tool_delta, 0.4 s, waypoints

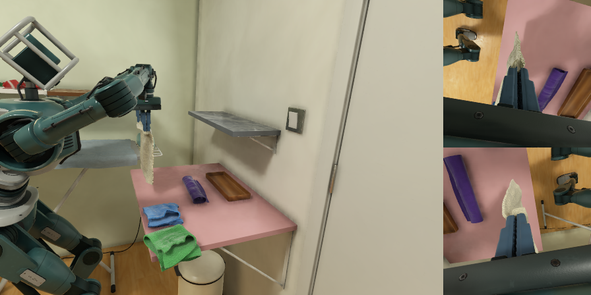R -282 197 971, 3 100 1, -91 4 -40, 2. L -368 200 1164, 3 100 2, 92 -4 40, 3. Base. Camera 490, 2 26 97, 100 -7 0

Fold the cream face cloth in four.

R510557514496500500499 L490443514503500500498 B500500500
